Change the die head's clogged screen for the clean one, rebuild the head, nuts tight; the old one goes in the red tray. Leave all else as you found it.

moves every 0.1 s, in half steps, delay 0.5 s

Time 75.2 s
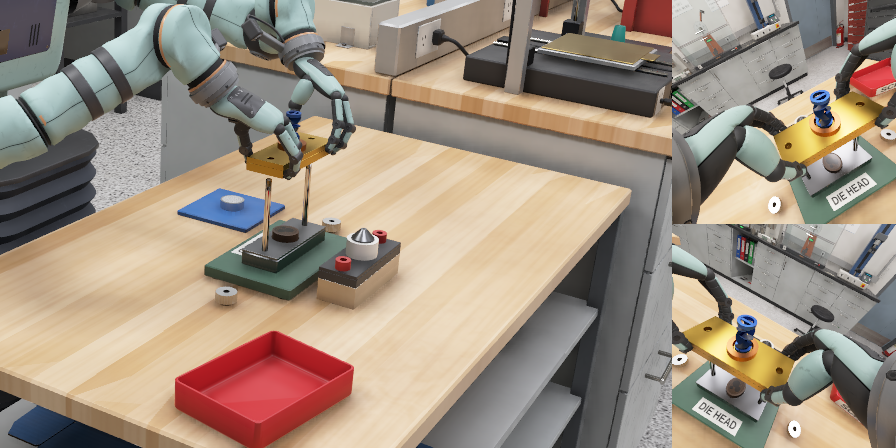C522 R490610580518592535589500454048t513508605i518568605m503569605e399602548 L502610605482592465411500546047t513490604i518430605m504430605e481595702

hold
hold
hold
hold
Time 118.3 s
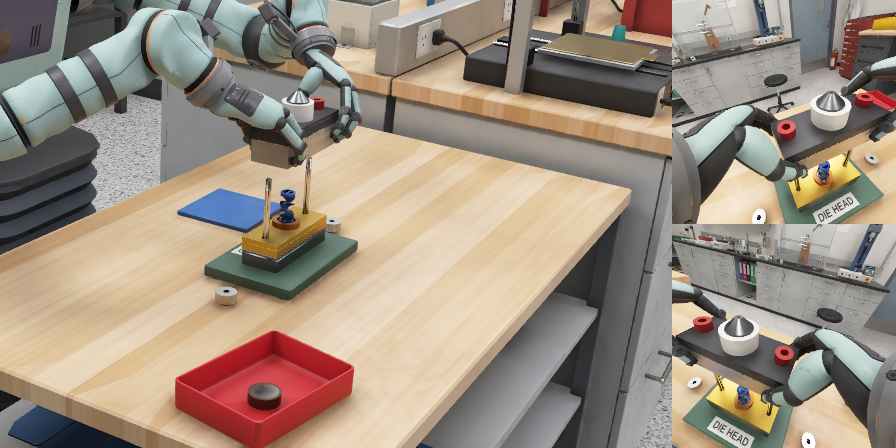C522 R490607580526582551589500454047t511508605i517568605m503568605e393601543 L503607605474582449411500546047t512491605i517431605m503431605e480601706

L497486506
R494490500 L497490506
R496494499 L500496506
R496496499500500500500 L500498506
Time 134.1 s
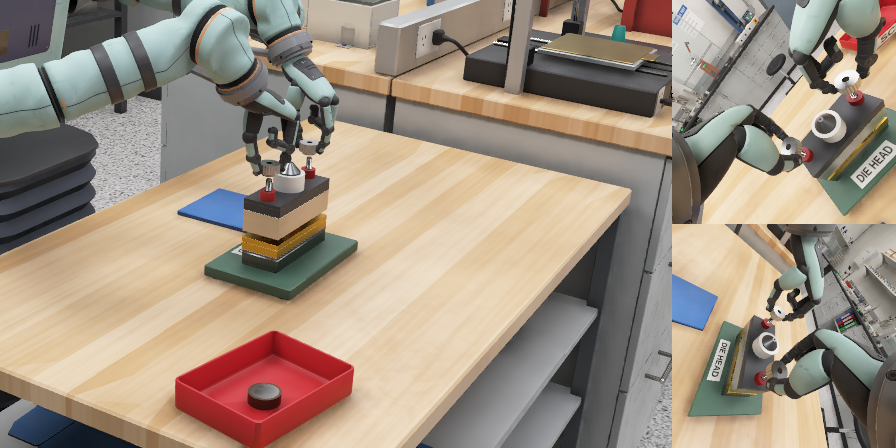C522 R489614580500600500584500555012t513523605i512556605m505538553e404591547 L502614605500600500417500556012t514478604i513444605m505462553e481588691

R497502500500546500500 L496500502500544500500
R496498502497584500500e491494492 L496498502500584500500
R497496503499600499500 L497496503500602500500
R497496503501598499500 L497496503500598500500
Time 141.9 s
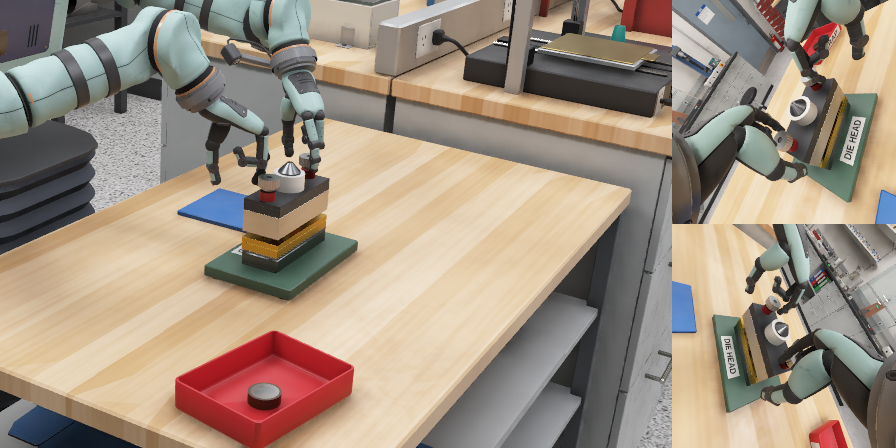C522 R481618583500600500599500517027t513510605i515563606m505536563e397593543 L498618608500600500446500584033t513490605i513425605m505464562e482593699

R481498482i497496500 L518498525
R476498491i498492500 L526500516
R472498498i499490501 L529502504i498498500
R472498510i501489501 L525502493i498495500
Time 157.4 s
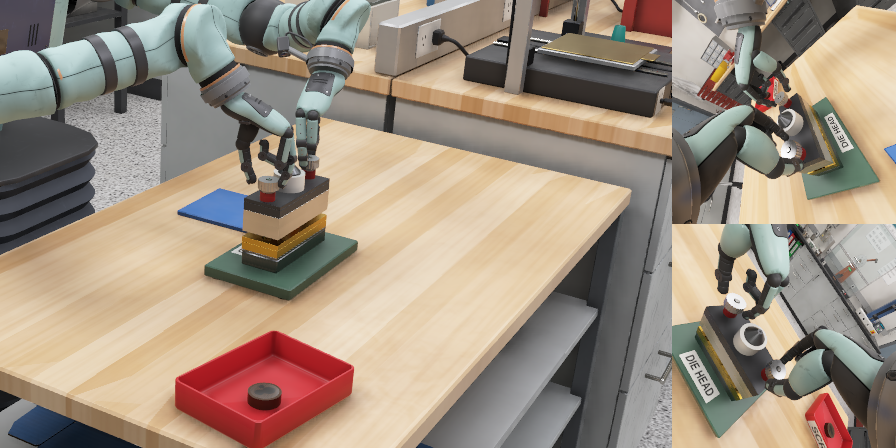C522 R488617580501600500599499484016t513521604i512561605m506538553e402586545 L501617605500600500518500598023t513486605i513436605m505464561e480592692

R497498500500430500500m500499503 L497496500500402500500
R500498500500430500500 L497498500500402500500
R499496501499430499500 L497498500500402500500
R497496503499448499500i500500501m499500501 L499496501500428497500
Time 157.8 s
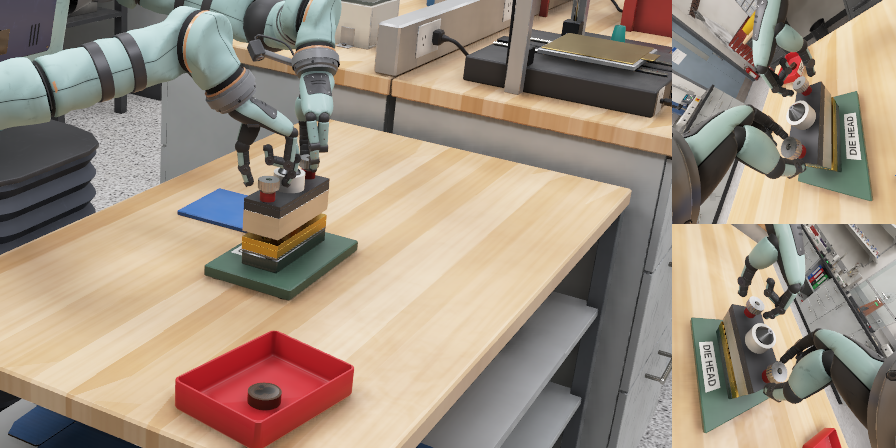C522 R489617580500600500596500528022t513516604i513564605m506537559e401589545 L502618605500600500458500591022t513485605i513436605m505464562e482591697

R497496503500478500500 L497494500500468497500
R497496503 L496496502
R499496501499500499500
hold
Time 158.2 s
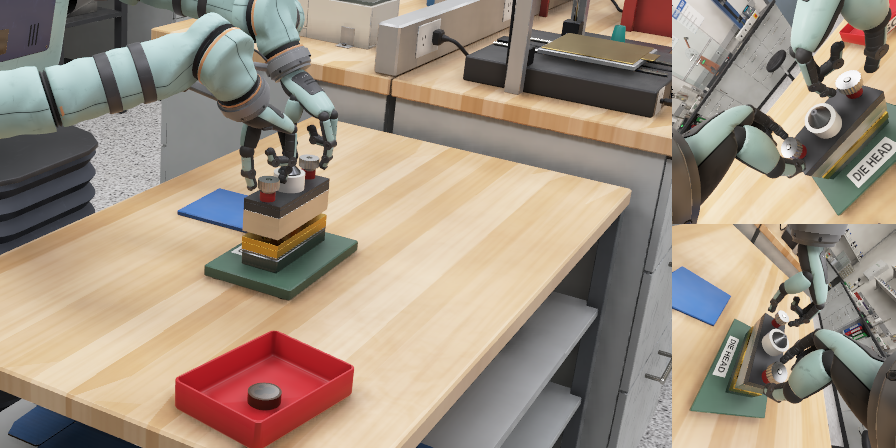C522 R489617580500600500564500576022t513515604i513563605m506536562e405590549 L502618605500600500405500532022t513485605i513437605m505464562e481585688

hold
Ri500498500 Lt500499500i500501500
R499500501t500505500i500494500 L497500503t500494500i500505500
R499502501i500494500 L499502504
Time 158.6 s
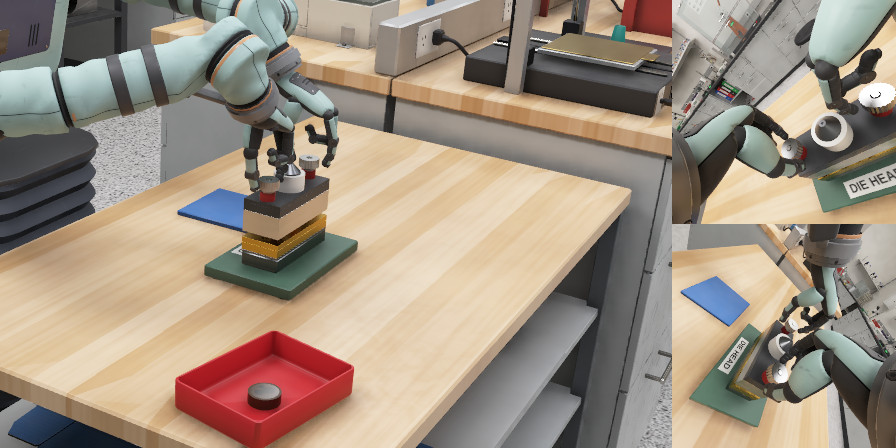C522 R489617580500600500560500580022t513515604i513564606m505536562e407590550 L502617605501600500403501524022t513485605i513437605m505464562e480584685

Ri500493499 Lt500494500i500505500
Rt500504500 Lt500494500i500506500
Rt500504500i500499499 Lt500499500i500506500
Rt500499500i500498500 Lt499495499i500505499
Rt501508498i502489498m500501499 Lt501485496i502513496m500500498
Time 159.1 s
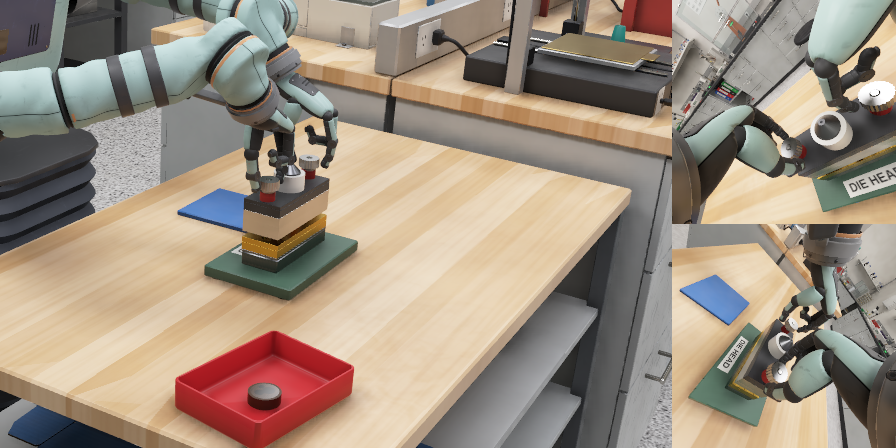C522 R489618580500600500560500580017t513519604i513560606m505536562e407590550 L502618605501600500403501524017t513481605i513440606m505464562e480584686

R499496501499506501500t502518495i503479494m501500497 L496496502500508500500t502476491i504522491m500500497
R497496500499542501500t502524492i504474490 L497496503500542503500t502473490i504524490
R497496500500580500500m500500497e469506474 L499496501500578503500i503525490m500500497
R497496500501594499500t503525491i504475490m500500497 L496496499500596500500i502525490m500500497
R496496499501596499500 L494496497499600499500t502476491
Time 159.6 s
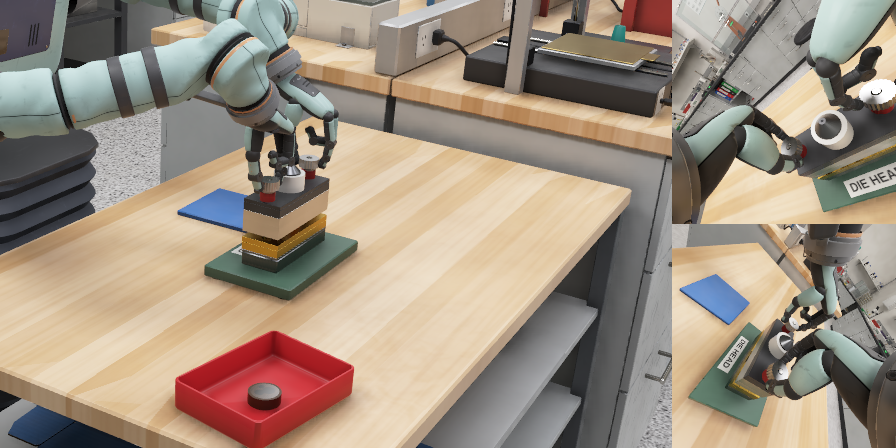C522 R489618580500600500560500580014t513521604i513558606m505536562e407590550 L502618605501600500403501524013t513479605i513443606m505464562e480584686

R496496499500598500500t508522492i504479492m500500497 L496496499497600500500m500500497
R494496500499598499500t511524492i504477491 L499496501499600501500
R493496502499598499500t513523492m500500497 L497496500500598500500
R495496506500592500500i502477490 L496494499499592499500t492477491m500500498
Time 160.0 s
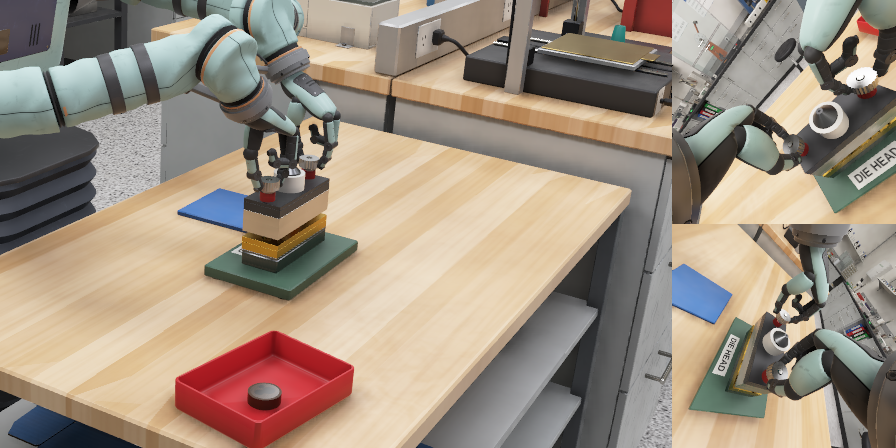C522 R490618580499600500587501549011t509522604i513555605m505536559e401590546 L503618606499600501420499560009t514476604i519444606m505464559e482588694

R496494510500558500500t514519493i497476489 L499494501497558500500
Rm500501499 L502496504497522500500t489477491m500499498
Rt509518493m500501499 L503496506
R502494515
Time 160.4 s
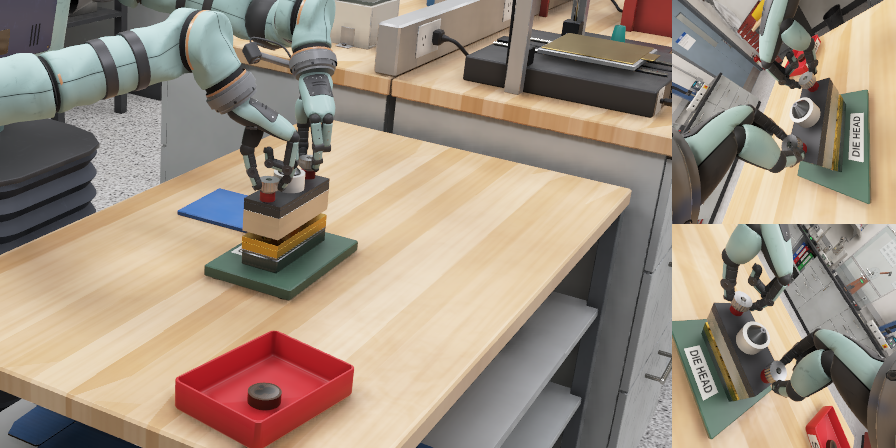C522 R490618579500600500597500477006t506526603i518554605m505536556e404584546 L503618605500600501482499598009t523475604i512443605m505464555e482591696

Ri504479491 Lt494483494i502517493
R502492515t508510497i503486495m500500502 L502494507501500499500t496494499i501506499
R502490515t507496501i501500500m500500503 L499492507t500501500i501500500
Rt507486502i500511501m500499507 Lt500502500i501499500
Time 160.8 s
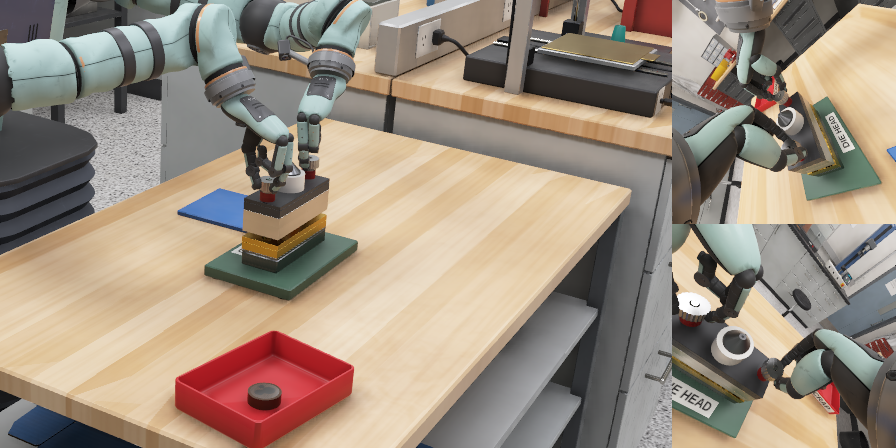C522 R489618578501600500583499445001t507530602i513551604m505537553e407582549 L502618604500600499518501598008t523475604i514447605m505463553e481592693

Rt508486502i499512501m500500505 Lt500502500i501499500
Rt509487501i499512500m500500503 Lt499502500i500499500
R499496504499494501500t504494501i499505500m500500504 L499496504500492500500t497506500i500496499m500501502
R497498500500458500500t501499500i500501500 L497498503500458500500t494507500i500495499m500500505e502508515
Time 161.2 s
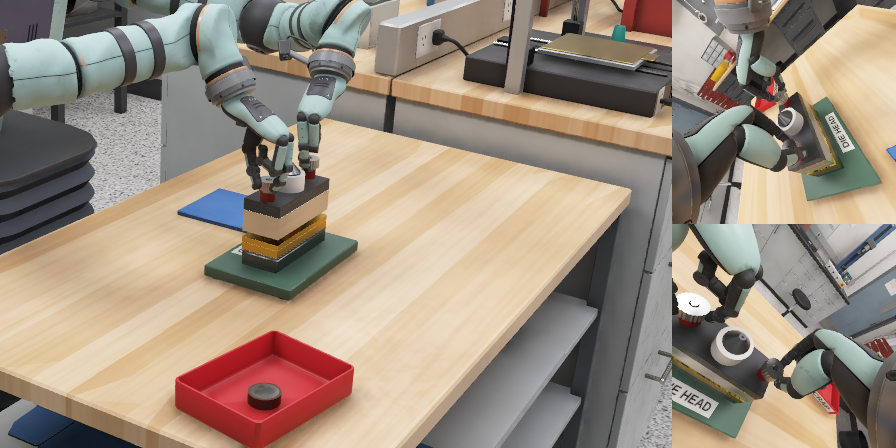C522 R489618578500600500583500445002t506530602i513551604m506537554e408582549 L502618604500600500518500598009t524476604i513445605m505463553e481591693

R497498500501420501500t499501500i500498500 L497498503501422499500t492506500i499495499m500500505
R496496499500406500500t499502500 L497496500501406499500t492503500m500500505
R496496499501402499500i500499500 L496496499500404500500i499500500m500500505
R497498500501402499500 L497496500499402501500t497501500
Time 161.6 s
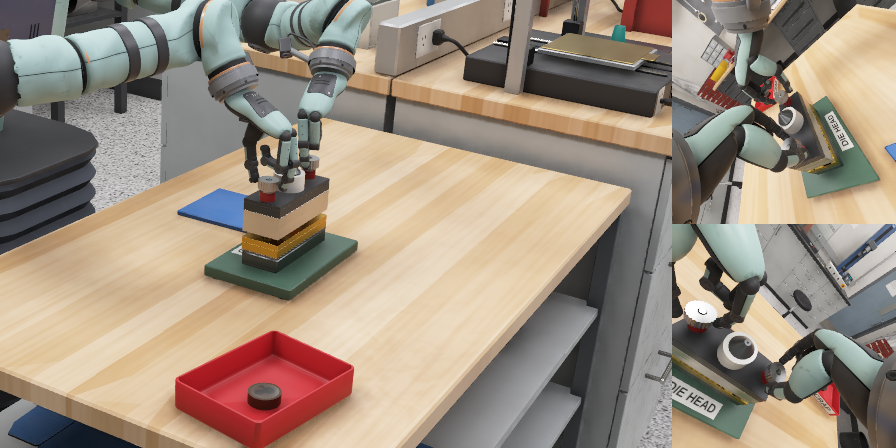C522 R490617580500600500584500446023t513515604i513564605m506537559e408582550 L502618605500600500517500599013t524478604i514441606m505463553e481591693

R500498500500402500500e512526514 L499496501499402501500
R500496500500402500500 L499496501500402500500m500500501
R499496501501408499500 L499496501499408499500t499500500
R497494503501444499500 L497494500499444499500
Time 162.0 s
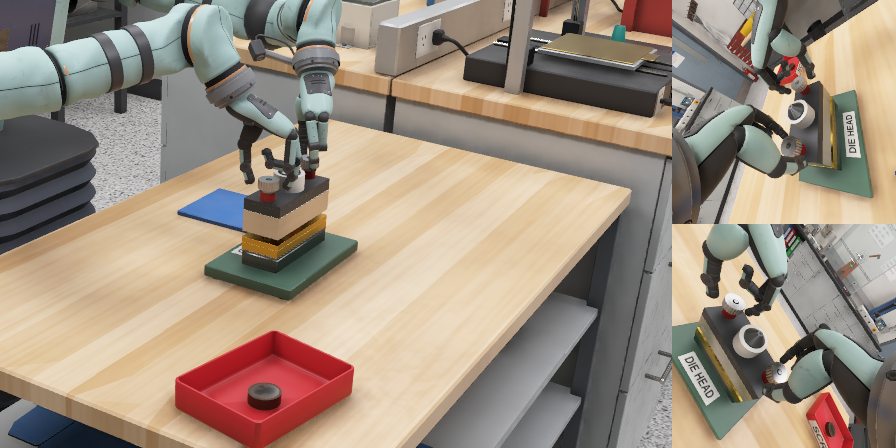C522 R489618580499600500600501501022t513515604i513563605m506536563e401587545 L502618605501600501460499592022t515484604i513436605m505463559e482589697

R497496503499480499500 L496496502501480499500
hold
hold
hold
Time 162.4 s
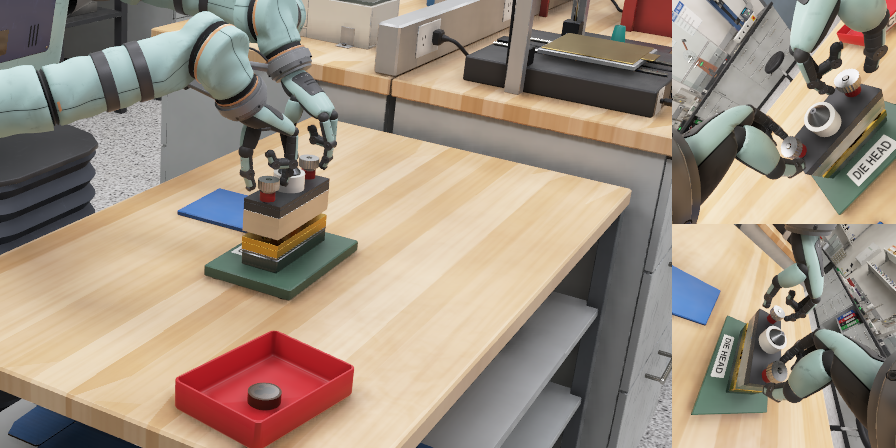C522 R489618580499600500573501569022t513515604i513563605m506536563e406590549 L502618605500600500408500540022t514485604i512437605m505463562e481583688

hold
hold
R496498502t500503500i500497500 L497498500t499498500i500502500
R496500502t500505500i500495500 L497500500t499495500i500504500
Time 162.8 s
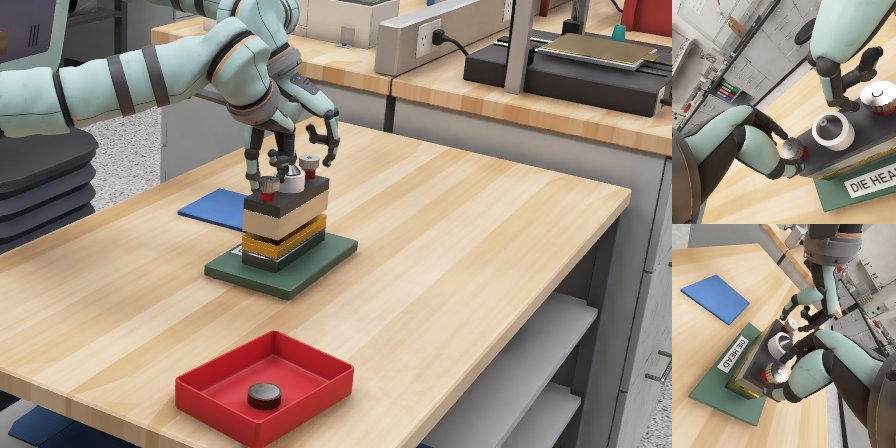C522 R489618580500600500560500580022t513515604i513563605m506536563e407590550 L502618605501600500403501524022t513485604i512437605m505463562e481582686

Ri500495500 Lt500496500
Rt499504500i500495500 Lt500496500i500504500
R499498501t499504500i500501500 L499498501t500497500i500504500
Rt500504500i500501500 Lt500497500
Rt500500499i500498500 Lt500501500i500504500
R499498501500506500500t501509498i501488498m500500499 L499496501499506501500t500497500
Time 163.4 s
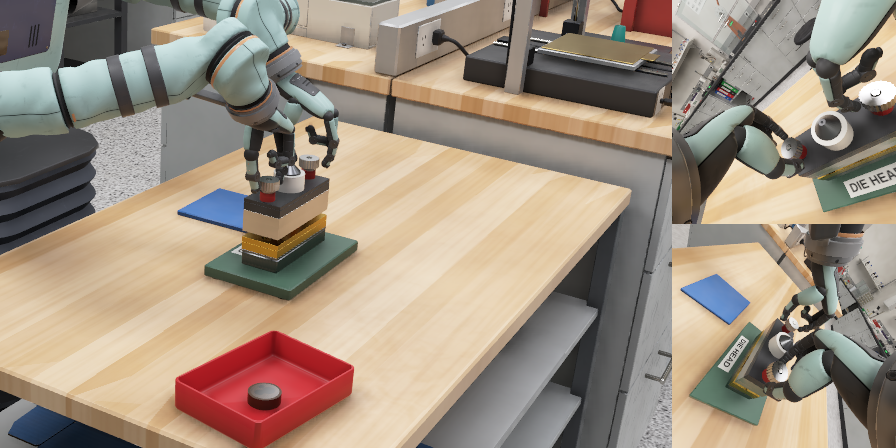C522 R489618580500600500560500580017t513518605i513560605m506536563e407590550 L502618605501600500403500524018t512482604i513439605m505463562e481582685

R499498501500540500500t502518494i503479494m500500497 L497498503499540501500t501487497i502512497m500500498
R496496502500576500500t502525491i504474490 L499498504500576500500t502477493i503520493m500500497
R496496502500590500500t503524491m500500497 L499496504500592500500t502475491i504524491
R497496503500594500500i503475490m500500497 L502496504500594500500t501475491i504524491m500500497
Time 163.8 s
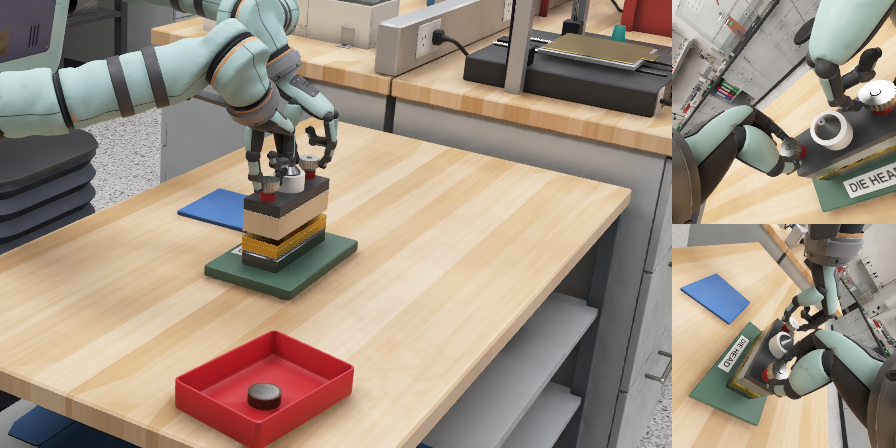C522 R489618580500600500560500580014t513522605i513561606m506536563e407590550 L502618605501600500403500524014t513480604i513442605m505463562e481582685

R499496501501596499500t507523492e501484499 L503496503500594500500i504525490
R497496500500588497500t510522492m500500497 L501496501497588500500t496478491m500500497
R497494503499554499500t512522492 L499496501497556500500i501524490
R499494504500520500500t514520492i494477490m500500497
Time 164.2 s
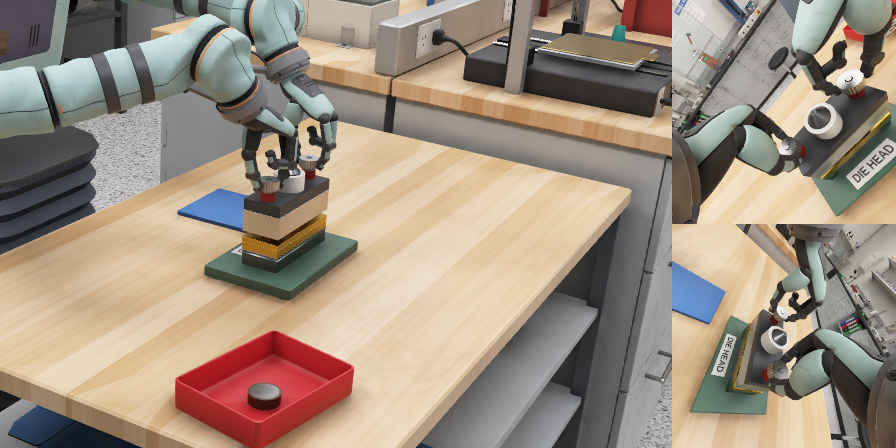C522 R489618580499600499590501544009t509525603i513557605m506536560e401589545 L502618605500600501425499566010t515476604i512443605m505463559e482587694

R499494504500504500500t515520492i493476489 Lt497478491i493514493m500500498
Rt517520492m500500498
Ri501474489m500501498
Rt512518493i502477491m500501499 Lt499482493i501515493m500499498
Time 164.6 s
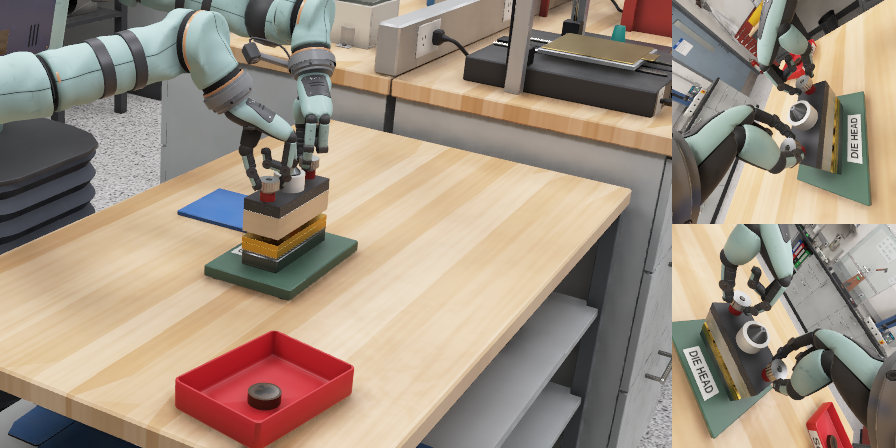C522 R489618580500600500599500486005t505528602i524554605m506536556e402585545 L501618605500600500475500597005t519475604i523451604m505463556e482590698

Rt503508498i500489497 L520492513t499494498i502506498m500500499
R501494514t496499500i499500500m500499501 L516488515t497510503i501497501m500500501
R499492513t497499499i500502500 L510488512t495511503i500496501
Rt499498499i501502500 Lt495511503i500496500
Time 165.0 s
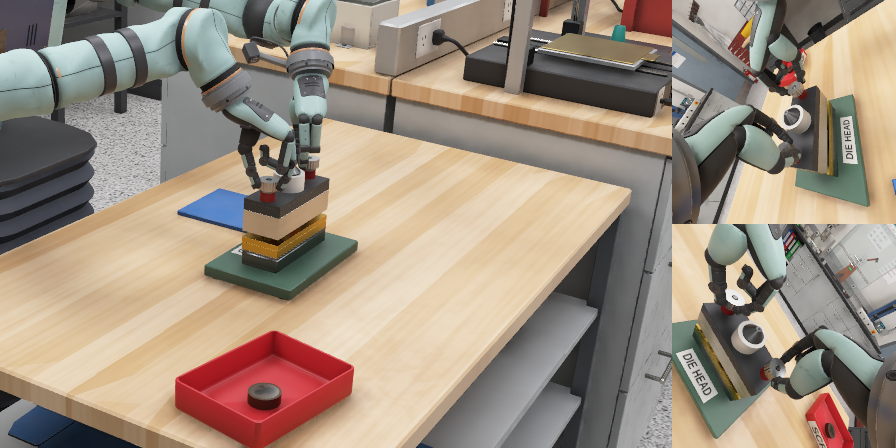C522 R489618578501600500599499484006t511528603i515557605m506537554e402585545 L500619604500600500477500597000t518470602i514452603m505463555e482591697

Rt501498500i501501500 Lt493511503i500498500
Rt501497500i501503500 Lt492513503i500498500
R502496504500472500500t503491501i499506500m500500504 L506500511503470500500t489521504i499492501m500500503
R502498504499432501500t505489501m500500505 L506500511503432500500t486525504i497488501m500500505e501492496
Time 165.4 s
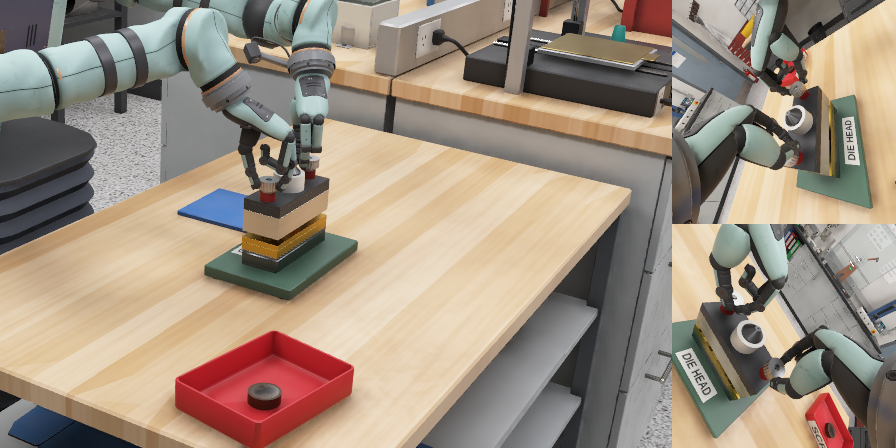C522 R489618579501600500599499484009t508526603i514559606m506537554e403585545 L501618604500600500477500597000t523466601i516449604m505463554e482590697

R499498501499412501500t504492501i498502500m500500505 L505500510500412500500t484529504i497491501m500500505e499490483
R499496501500408500500t503498501i499499500m500500505 L502500504499406499500t484520500i497497500m500500504
R499496501501406499500i499498500 L499496501499406499500t497501500i499501500m500500503
R497496500501406499500 L497494500500406500500t502493500
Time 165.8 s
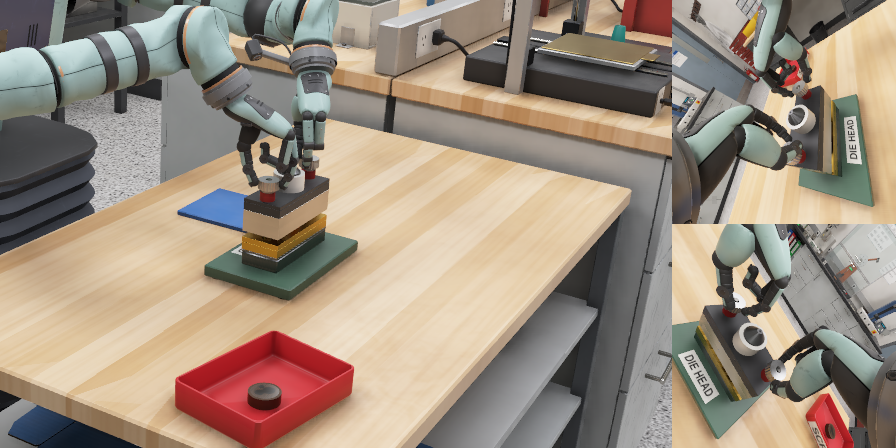C522 R489618580500600500600500493015t508522603i515562606m506536555e402585545 L501617604500600500468500595000t525467600i516444604m505463555e482589697

R497496500501434499500 L497494500501434499500t505491500
R497496503500472500500 L497496500500472497500t503494500
L497496503
hold
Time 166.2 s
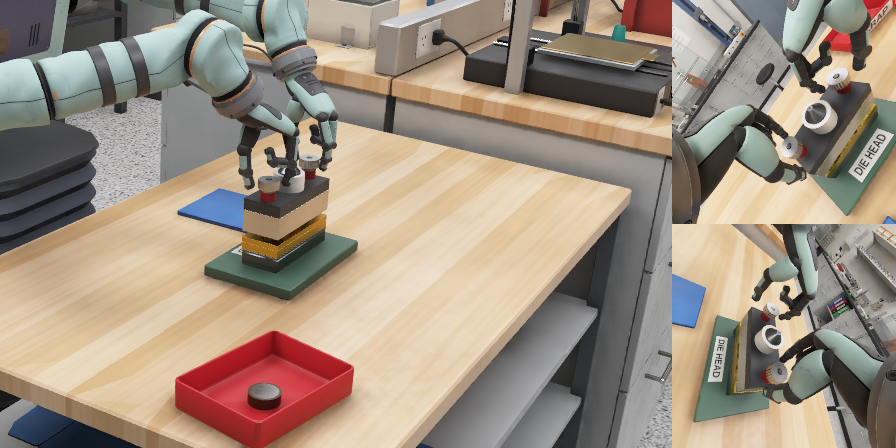C522 R489618580500600500581500559023t513515604i513564606m506536561e403589546 L502618605499600500415500552031t508494604i513436605m505463561e482585692

hold
hold
R499498501t500501500i500498500 L497500503
R499500504t500505500i500494500 Lt501496500i500504500
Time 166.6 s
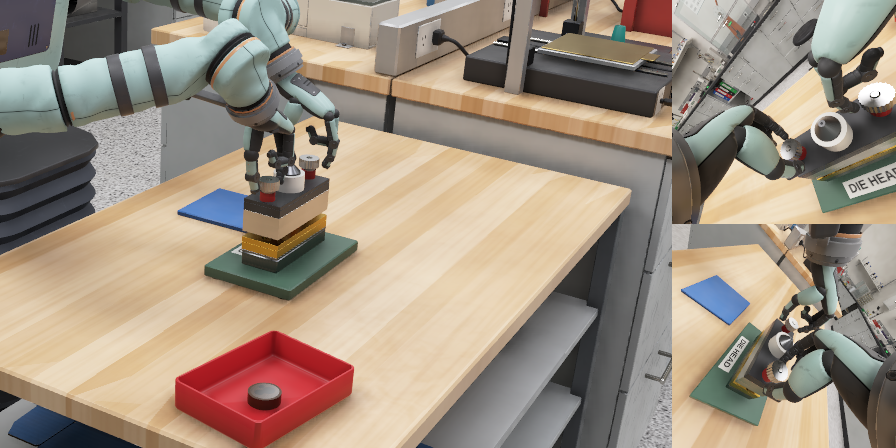C522 R489618580500600500560500580022t513516605i513563606m506536562e407589550 L502618605500600500403500525022t512485604i513437605m505463562e481583686

hold
Rt500505500i500494500 Lt500496500i499504500
Rt500505500i500493500 Lt500496500i500504500
Rt500505500i500499500 Lt500496500i500505500
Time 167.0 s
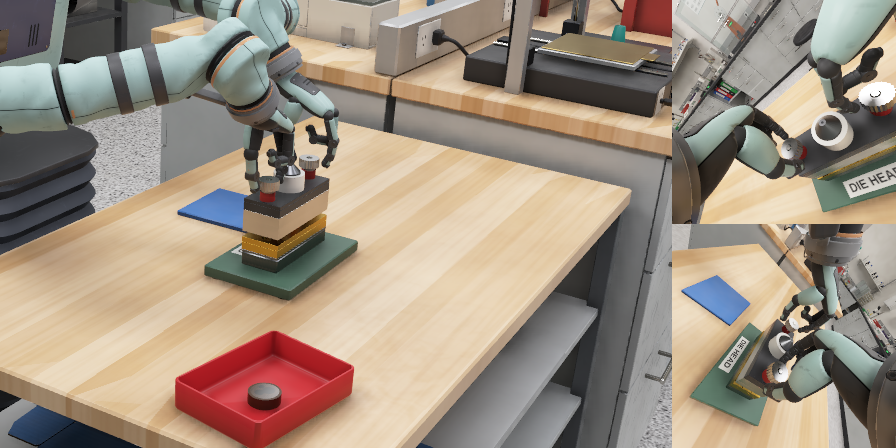C522 R489618580500600500560500580021t513516605i513563606m506536562e407589550 L502618605500600500403500525022t512485604i513437605m505463562e481583686

Rt500505499i501493498 Lt500496500i500503500
R496496502499506499500t501514496i503484495m500501498 L497496503500506500500i500504499
R497496503499530499500t502523491i504475490m500500497 L497498503501540501500t501489497i502512497m500500498
R499496501500556500500t502525490i504474489 L497498503501578501500t501481494i503520493m500500497
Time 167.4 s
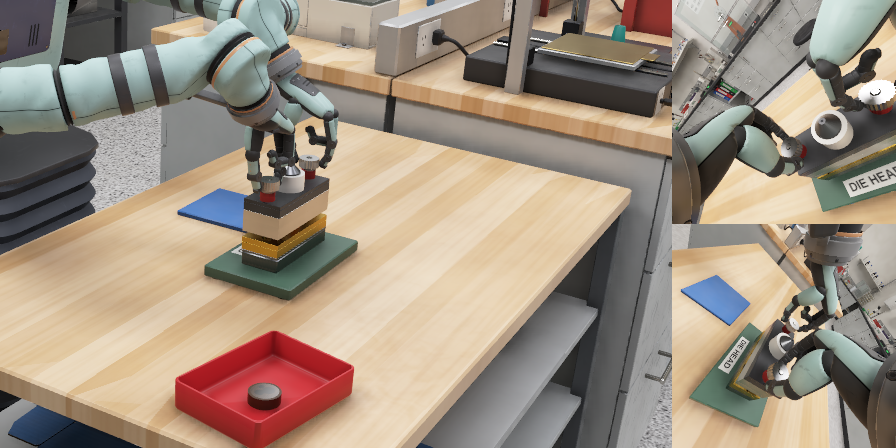C522 R489618580500600500560500580014t513521605i512558606m506536562e407589550 L502618605500600500403500525015t513480604i513441605m505463562e481583686

R497496500500568500500i504474489m500500497e477500481 L497496503500596500500t502478492i504524491
R497496497500572500500i504475490 L499496501499598499500t501479492i504526490m500500497
R498496496501572499500t506524491m500500497 L500496500499598501500t500481493
R501496493499572499500 L499496499499598501500t497482493m500500497
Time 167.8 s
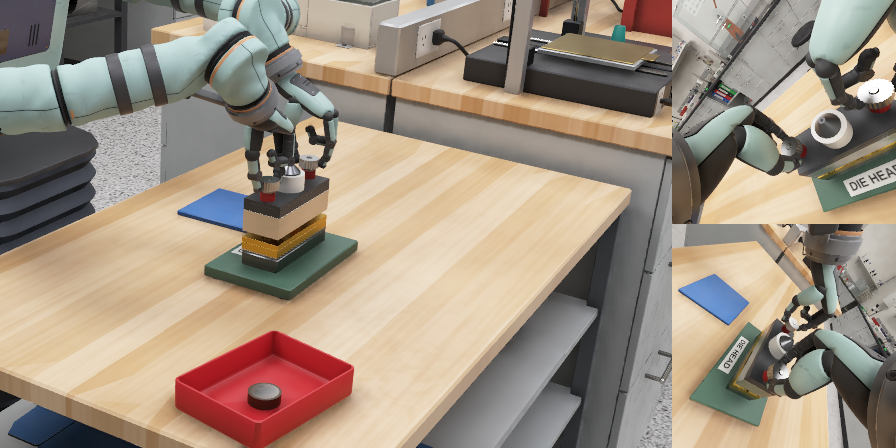C522 R489618581500600500568500573011t513523604i513556605m506537560e405589548 L502618605500600501407499537013t513478605i512442605m505463562e481584689

R500496489499572499500t511525491m500500497 L501496499500598500500t495482493
R499496486499570499500t507524491 L506496500500592500500t495482493m500500497
R499496480499544499500i504476490m500500498 L508496500500556500500t497482493i493518492
R496494478497518500500t498509496m500501498 L508496500500520500500
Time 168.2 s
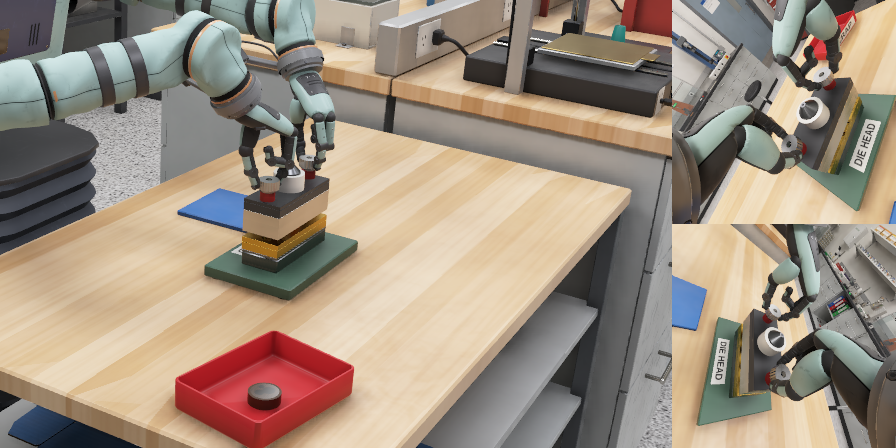C522 R489618582500600500595500530009t507523604i514553605m506537557e401587544 L502618606500600501456499590008t518474603i520443606m505463558e482589698

Rt497504499 Li495520491m500499498
hold
Rt496503499i502480490 L511496500t496488496i501517494
R494494480t495496502i501487494m500500502 L508494500t498496499i499506499m500501501
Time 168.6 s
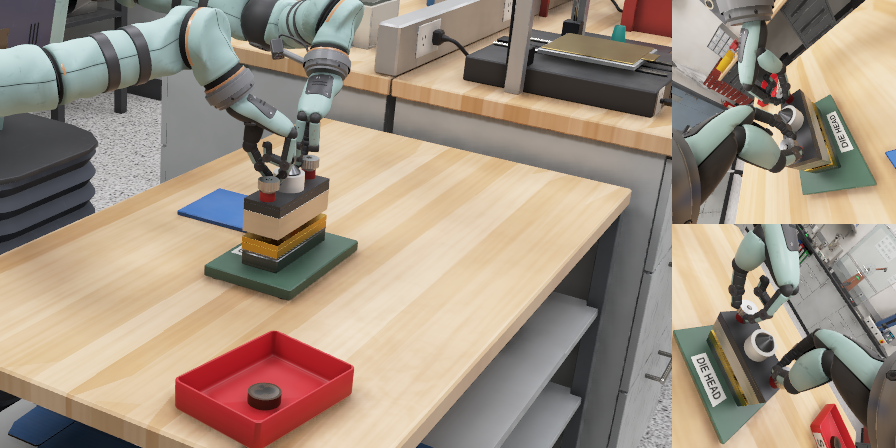C522 R490618583501600501599500487000t518542597i514549604m506537554e403584546 L502618606500600500516501599003t522471603i522447605m505463555e481591693

R494492480t494483505i499502499m500499506 L506492500t499501500i499499500
Rt493474507i498513501 Lt499501500i499499500
Rt491471506i497514501m499500505 L503494500t498502500i499500499
Rt487468505i497513500m499500505 Lt497502500i499500499
R488498492500494500500t485465505i499505500 L499494501501492499500t495508501i499497500m500500501
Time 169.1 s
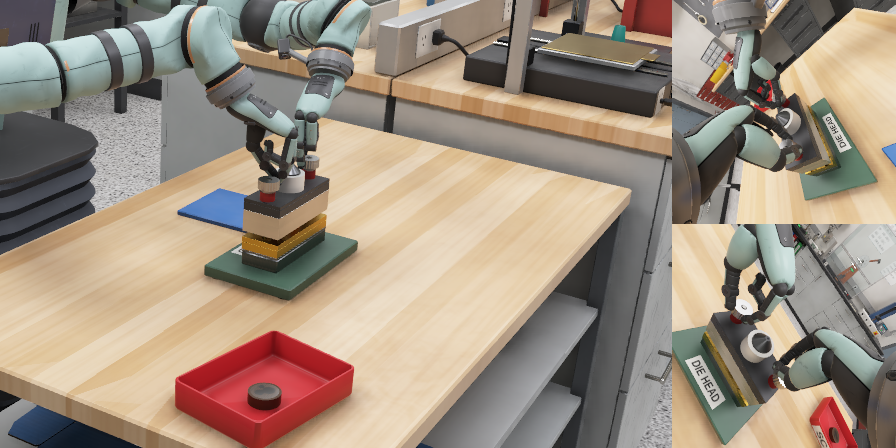C522 R490618583500600500599500485000t520543598i515549605m506538553e403584546 L501618605499600499519501598003t521470603i517446605m505462553e481591693

R490502491499470501500t483464503 L499494499501458499500t491512501i499495499m500500504
R496498496500444500500t493490500i500499500 L499496499501420501500t489513501i498495500m500500505
R499496501500432500500t501506500 L497498503500406500500t491508501i497497500m500500505e506490520
R500496503500430500500t504512500 L497496503499402499500t496502500i498500500m500500504
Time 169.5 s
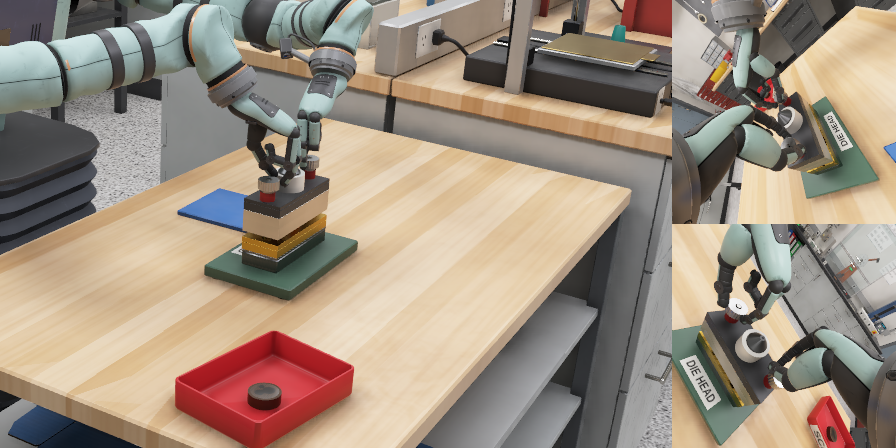C522 R490617582500600500599500484000t524537600i513561606m505537559e403583546 L502618605500600500518500598007t524472603i516441606m505463554e481590693

R499496501500428500500 L497496503500402500500t500499500i499502500m500500503
R497496500500430500500t502505500 L497496500500402500500
R497498500500430500500 L499496499500402500500
R499498501500434500500 L497496500500410500500
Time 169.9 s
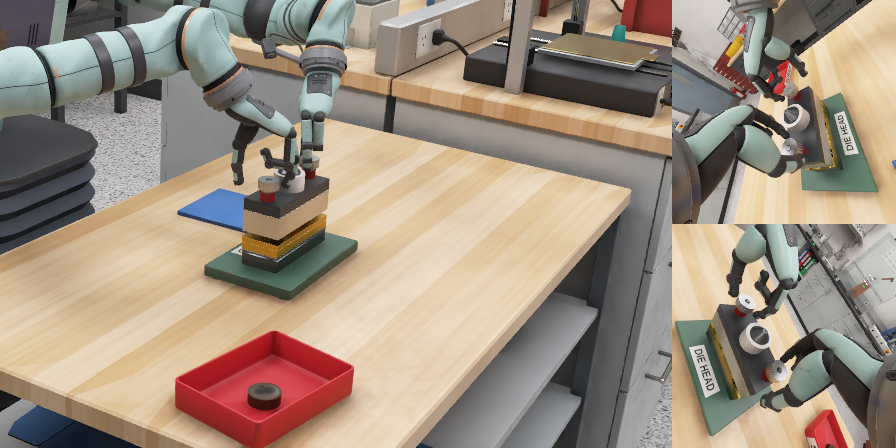C522 R489618580500600500599500513034t508504604i513564605m505536562e400585544 L502618605500600501477499597022t515484604i514436605m505464558e482589698

R499496501499460499500 L499496501499444499500
R497496503499486499500 L497496503499480499500
hold
hold
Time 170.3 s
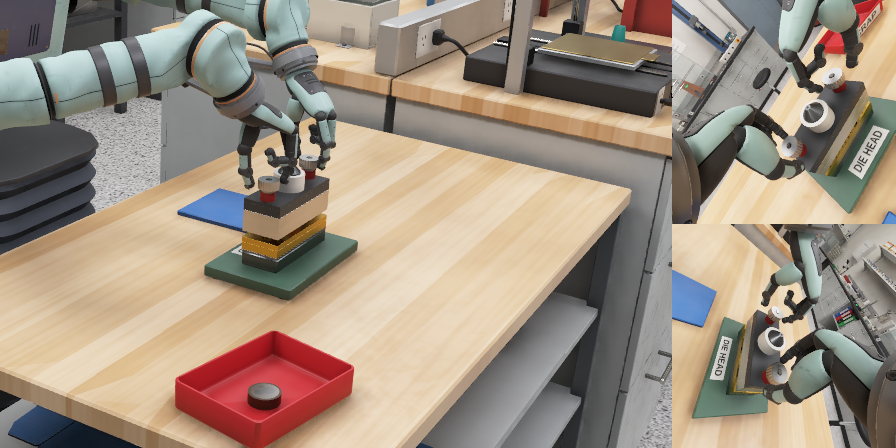C522 R489617580500600500578500562023t512515604i513564605m505536562e404588547 L502618605500600501417500556022t513485604i513437605m505464562e482583691

L499498501501500501500
hold
hold
R499498501t500502500i500498500 L497498500t500498501i500503500
